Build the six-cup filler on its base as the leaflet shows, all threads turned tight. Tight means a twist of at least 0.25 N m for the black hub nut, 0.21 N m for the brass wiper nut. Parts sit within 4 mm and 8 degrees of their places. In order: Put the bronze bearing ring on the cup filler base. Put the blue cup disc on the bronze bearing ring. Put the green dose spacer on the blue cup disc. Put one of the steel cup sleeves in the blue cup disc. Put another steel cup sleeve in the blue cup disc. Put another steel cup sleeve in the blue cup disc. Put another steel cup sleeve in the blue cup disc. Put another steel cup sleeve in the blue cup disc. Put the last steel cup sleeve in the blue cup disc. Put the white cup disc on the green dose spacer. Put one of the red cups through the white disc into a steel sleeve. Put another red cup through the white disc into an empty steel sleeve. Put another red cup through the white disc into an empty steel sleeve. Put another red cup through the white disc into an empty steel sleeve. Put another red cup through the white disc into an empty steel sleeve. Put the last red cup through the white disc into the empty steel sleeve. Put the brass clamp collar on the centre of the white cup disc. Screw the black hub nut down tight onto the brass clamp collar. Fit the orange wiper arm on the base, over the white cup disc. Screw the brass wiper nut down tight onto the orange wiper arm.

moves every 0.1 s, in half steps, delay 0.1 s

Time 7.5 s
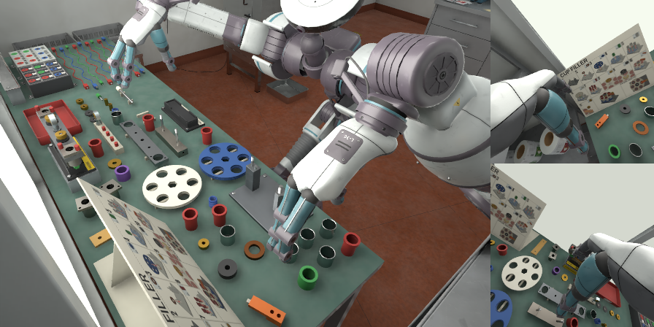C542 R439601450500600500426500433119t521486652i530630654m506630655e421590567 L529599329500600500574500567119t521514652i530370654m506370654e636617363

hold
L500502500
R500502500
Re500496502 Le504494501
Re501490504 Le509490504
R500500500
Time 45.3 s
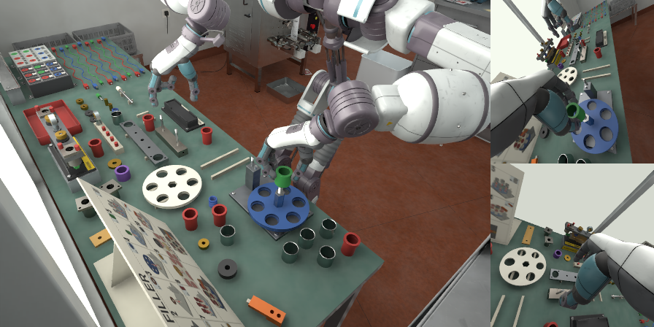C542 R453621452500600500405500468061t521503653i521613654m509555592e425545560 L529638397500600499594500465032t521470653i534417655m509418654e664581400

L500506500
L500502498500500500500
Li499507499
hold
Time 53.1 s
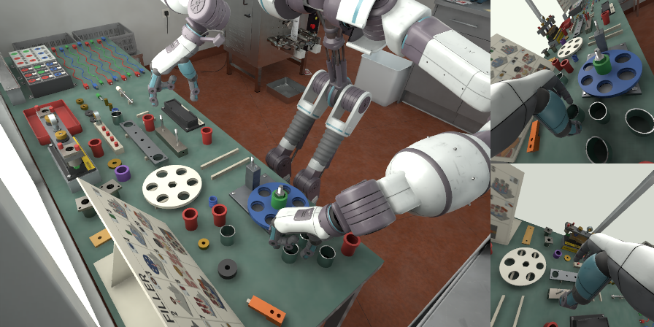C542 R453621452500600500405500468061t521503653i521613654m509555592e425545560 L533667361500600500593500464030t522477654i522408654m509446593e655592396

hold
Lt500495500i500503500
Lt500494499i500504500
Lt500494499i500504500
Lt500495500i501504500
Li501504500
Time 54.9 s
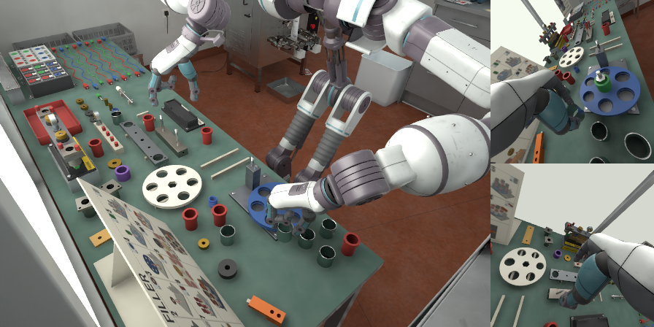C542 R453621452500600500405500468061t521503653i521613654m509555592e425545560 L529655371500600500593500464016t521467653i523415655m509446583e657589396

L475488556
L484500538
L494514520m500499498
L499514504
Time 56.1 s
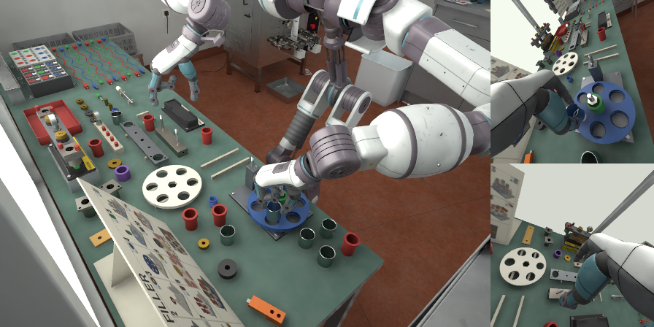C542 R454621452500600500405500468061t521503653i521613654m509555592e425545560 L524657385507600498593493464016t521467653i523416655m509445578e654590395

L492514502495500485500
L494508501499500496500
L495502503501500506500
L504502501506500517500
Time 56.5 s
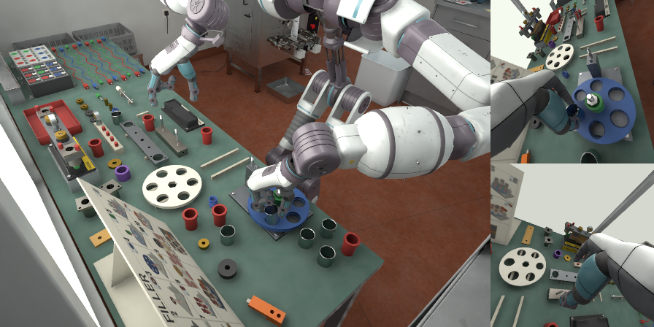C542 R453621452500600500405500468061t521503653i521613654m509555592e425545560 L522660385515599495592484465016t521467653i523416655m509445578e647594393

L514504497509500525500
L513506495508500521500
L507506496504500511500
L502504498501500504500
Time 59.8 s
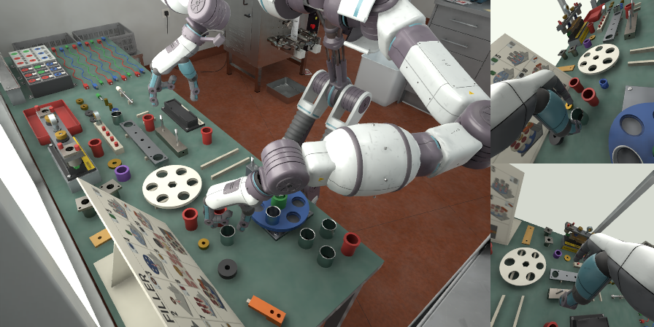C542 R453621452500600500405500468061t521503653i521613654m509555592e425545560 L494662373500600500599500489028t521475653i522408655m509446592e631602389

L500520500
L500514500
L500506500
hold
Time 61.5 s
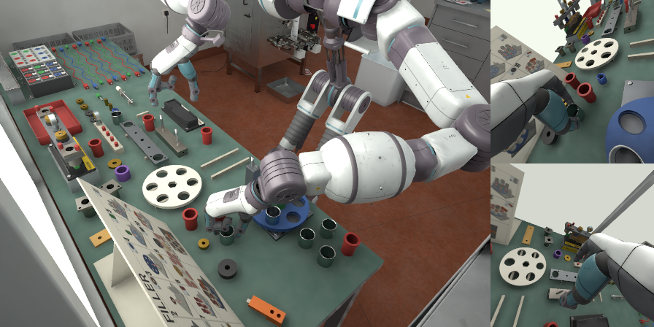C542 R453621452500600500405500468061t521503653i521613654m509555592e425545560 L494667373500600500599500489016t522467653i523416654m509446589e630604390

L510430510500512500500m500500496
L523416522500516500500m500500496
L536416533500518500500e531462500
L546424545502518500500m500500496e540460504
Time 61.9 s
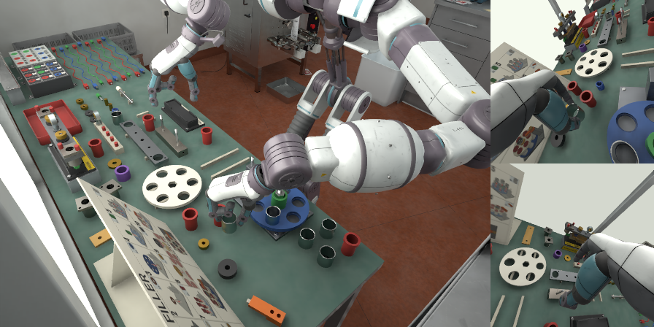C542 R453621452500600500405500468061t521503653i521613654m509555592e425545560 L497654376500600500598500481016t521467653i523416654m509446584e633600389

L557436555502518498500
L564450562502520498500
L567464565502520500500m500499498
L570472569502518500500
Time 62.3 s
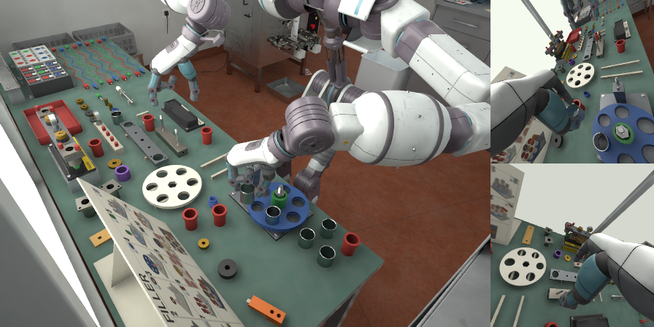C542 R453621452500600500405500468061t521503653i521613654m509555592e425545560 L508640387500600499595500467016t521467653i523416654m509446581e643592391

L572484571502518500500
L575498572502520500500
L567520565502520498500
L557548555503518497500
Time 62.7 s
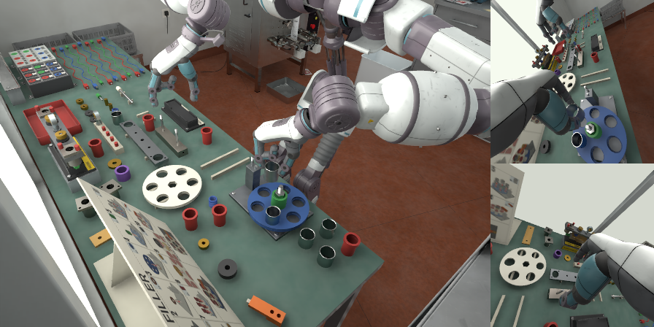C542 R453621452500600500405500468061t521503653i521613654m509555592e425545560 L524637402499600499589500454016t521467653i523416655m509445579e658585397

L541566540504518499500
L523568522502514500500
L510556508502510500500
L503538503502506500500
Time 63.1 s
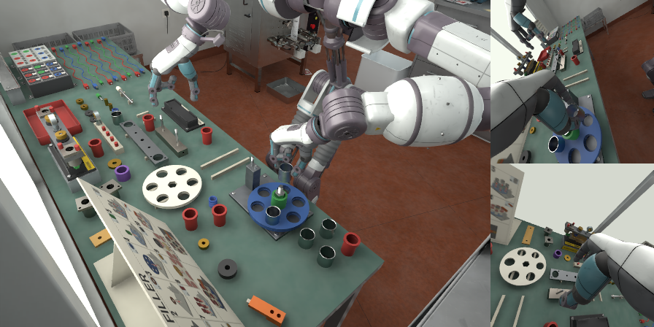C542 R453621452500600500405500468061t521503653i521613654m509555592e425545560 L533649411500600500583500444016t521467653i523416655m509445579e664583400

L500522502
L500512502
Lt504477494i503522494m500499499
L500502500
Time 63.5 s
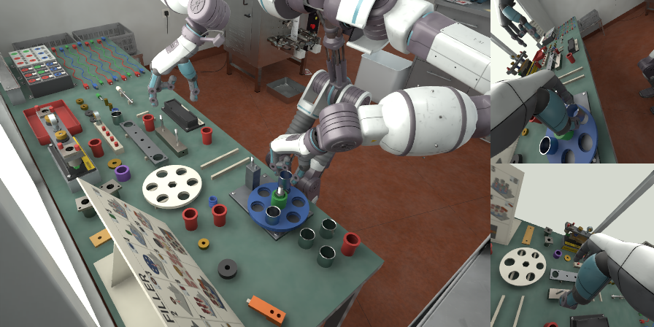C542 R453621452500600500405500468061t521503653i521613654m509555592e425545560 L533655411500600501581501441016t521467653i523416655m509445579e663585400

hold
hold
hold
L498504502494500489500
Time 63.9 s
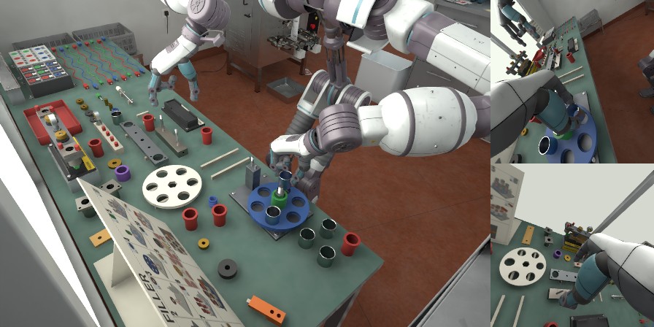C542 R453621452500600500405500468061t521503653i521613654m509555592e425545560 L533655411500600500581500441017t523467653i523415655m509444578e663585400

L495510503490500480500e463518481
L493512504489500476500
L493512504489500476500
L495514503490500482500
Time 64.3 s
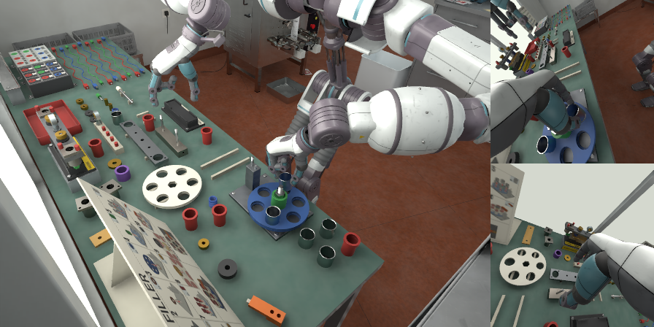C542 R453622452500600501405500468061t521503653i521613654m509555592e425545560 L533657412512599495580487442017t523467653i523415655m509444578e657588397

L497514503492500490500
L495508505498500498500
L495502505503500505500
L502502500511500514500
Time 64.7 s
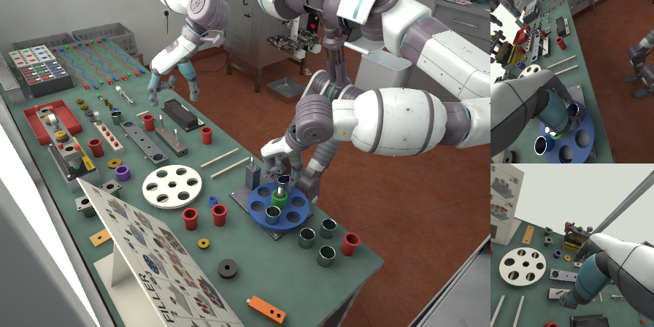C542 R453621452500600500405500468061t521503653i521613654m509555592e425545560 L532659412520597489579478443017t523467653i523415655m509444578e652591394

L511504494517500521500
L512506491512500518500
L507504494506500511500
L502502500
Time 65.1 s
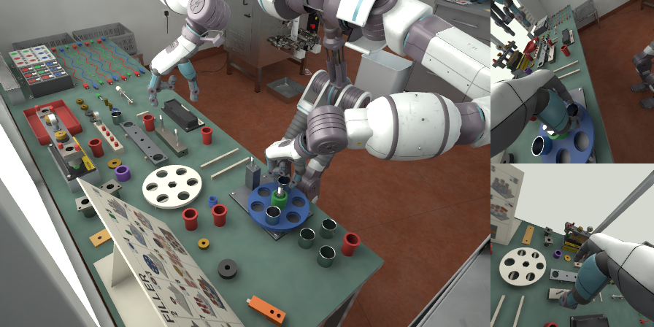C542 R453621452500600500405500468061t521503653i521613654m509555592e425545560 L533660412508600498581492441017t523467653i523415655m509444578e658588397

L500502500
hold
hold
L500498500t501483496i502518496
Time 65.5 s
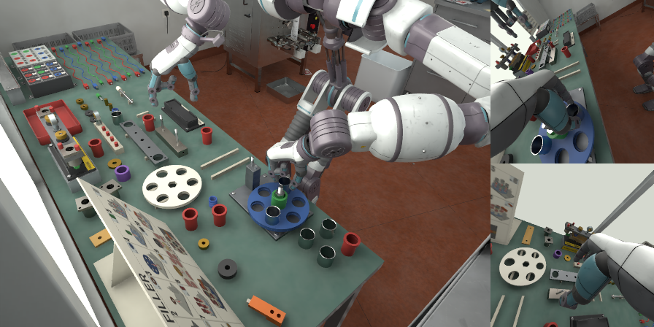C542 R453621452500600500405500468061t521503653i521613654m509555592e425545560 L533661411507600499581494441017t523467653i523415655m509444578e659588398

Lt500494499i500506499
L500498500t500501500i500499500
hold
L500498500t500501500
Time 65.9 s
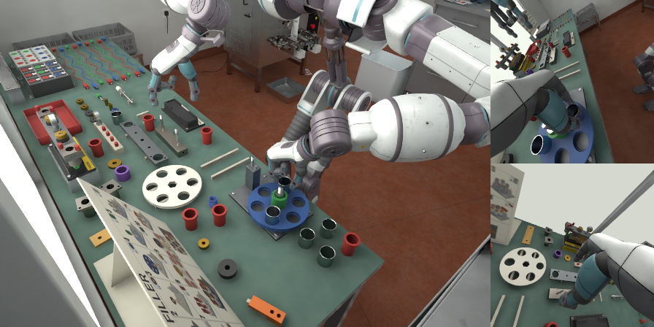C542 R453621452500600500405500468061t521503653i521613654m509555592e425545560 L533661411507600499581494441019t523468653i523414655m509444578e659588398

L500494500i500500499
L500470500t500503500i500498500
L502450498t500506500i499495500m500501504
L510452490500512500500t499505500m500502508
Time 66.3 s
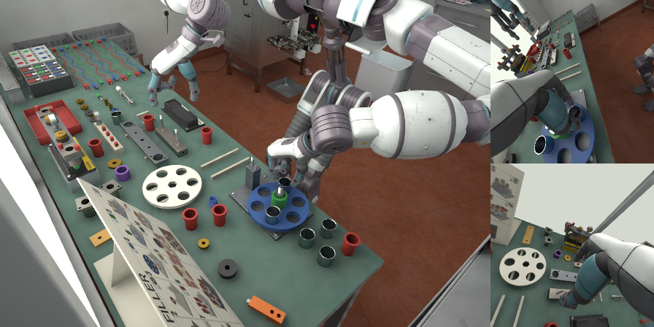C542 R453621452500600500405500468061t521503653i521613654m509555592e425545560 L533656411507600499581494441022t523471653i523412655m509444578e660587398

L518468480500524502500i499498500m500501510
L524484468500530502500m500501509
L529496463502532500500t499500500i500501500m500500506
L531500463502534500500m500500504
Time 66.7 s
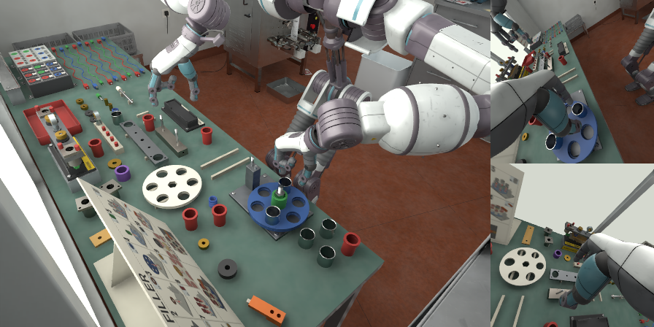C542 R453621452500600500405500468061t521503653i521613654m509555592e425545560 L538650406505600498569495428027t522475653i522409655m509446590e661585398

L531502463500534502500
L531504463500534502500
L531504465502534500500
L531504465502534500500
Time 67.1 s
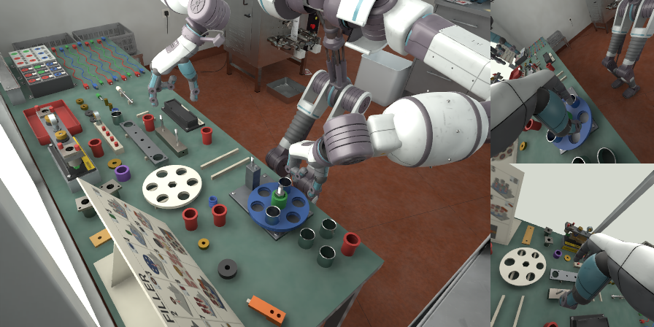C542 R453621452500600500405500468061t521503653i521613654m509555592e425545560 L544650398502600498549497413026t521475653i522410655m509446592e660586398

L531506463500534500500
L531506461500534500500
L531506463502534498500
L531506463502534498500
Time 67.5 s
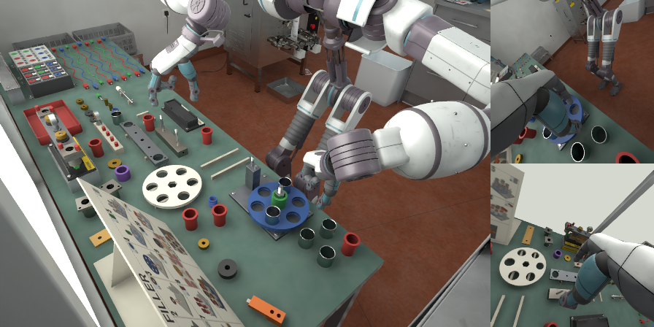C542 R453621452500600500405500468061t521503653i521613654m509555592e425545560 L551651390500600499525499403026t521475653i522410655m509446592e658588397

L529508463500534500500e482502492
L529510463500534500500
L527514466500534498500
L520520477500524498500
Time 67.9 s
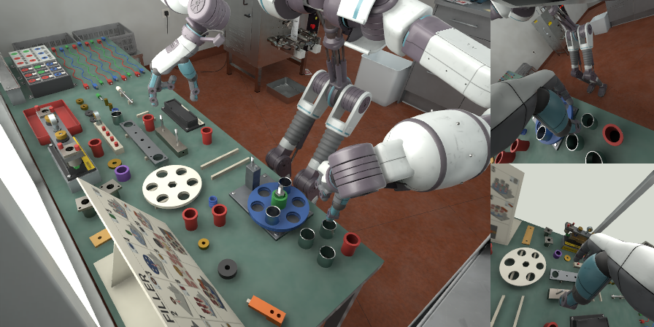C542 R453621452500600500405500468061t521503653i521613654m509555592e425545560 L558653382499600500500500400026t521475653i522410655m509446592e655589396

L510520488500514498500
L503516495500508498500
L502510500
hold
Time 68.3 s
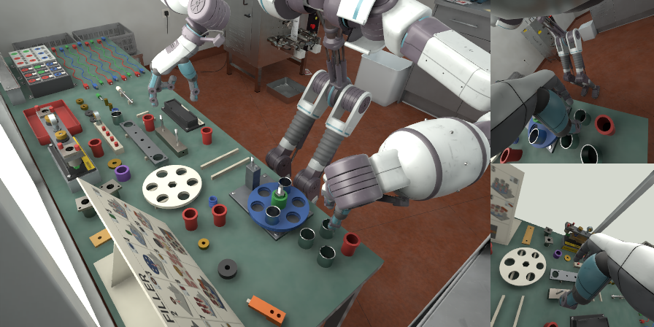C542 R453621452500600500405500468061t521503653i521613654m509555592e425545560 L559657380500600500489500401026t521475653i522410655m509446592e653591395

hold
hold
L502522502t500502500i499498500
L505540503
L503542503
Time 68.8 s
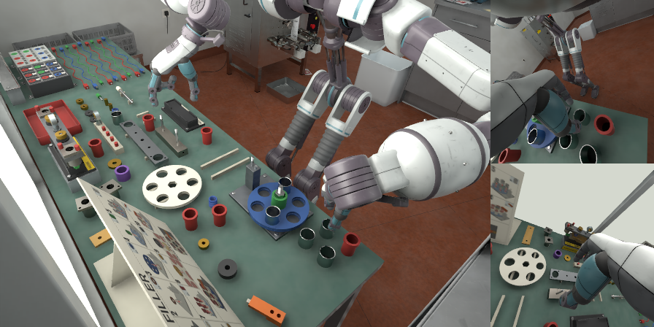C542 R453621452500600500405500468061t521503653i521613654m509555592e425545560 L560659380500600500489500401027t521475653i522409655m509446592e653591395

L500534500i500499500
L500526500
L500516500
L500508500
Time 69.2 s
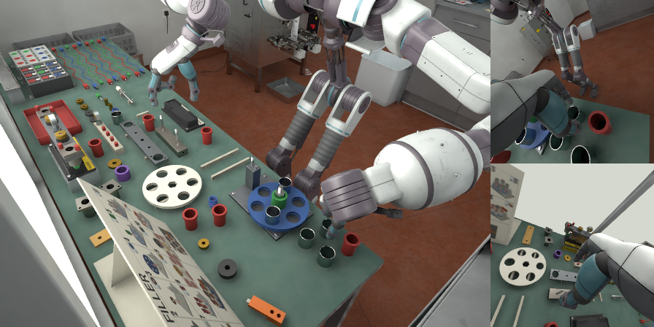C542 R453621452500600500405500468061t521503653i521613654m509555592e425545560 L560666380500600500489500401029t521476653i522408655m509446592e652593395

hold
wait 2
Lt500496500i500504500
Lt500494500i500506500
Li501506500
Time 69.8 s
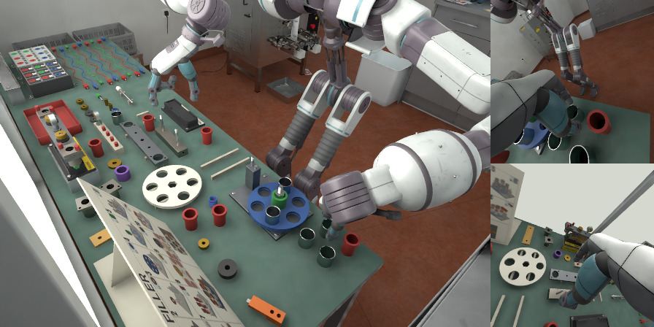C542 R453621452500600500405500468061t521503653i521613654m509555592e425545560 L560667380500600500489500401027t521475653i522409655m509446592e652593395

Lt500495500i501506500
Lt500496500i501506500
Lt500499500i500502500
Lt501492498i501508498m500500499
Lt501483496i502516496m500500496
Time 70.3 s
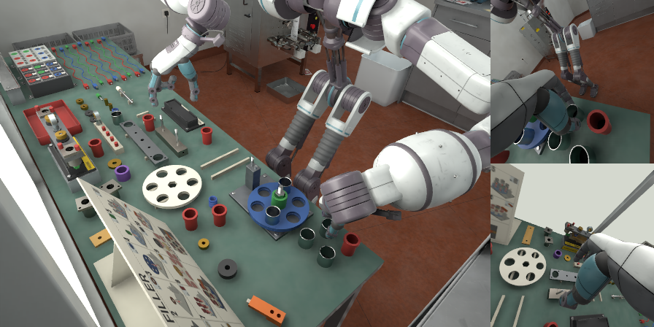C542 R453621452500600500405500468061t521503653i521613654m509555592e425545560 L560667380500600500489500401019t521470654i523415655m509446592e652593395

Lt502476493i503523493
Lm500500496
L498484502500502500500t502477494i504524493m500500496
L495456505500508500500m500500496
